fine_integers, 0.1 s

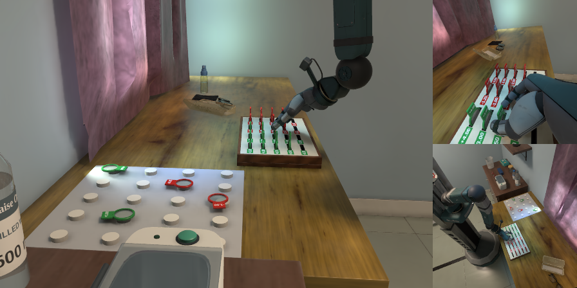R 532 -69 62, 57 44 -69, 47 -87 -17, 16, tips 15 25 124, 15 70 125, 7 43 73. Base. Camera 85 833 354, 54 -77 -33, -82 -58 0
53215,-6917,6168,-25535,-5487,-10038,1648,1543,2477,12411,1514,6951,12499,660,4298,7296,0,0,0

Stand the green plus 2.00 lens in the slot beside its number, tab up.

53006,-6666,6359,-25489,-5593,-10008,1672,1558,2449,12414,1509,6935,12494,660,4398,7396,-1,0,0
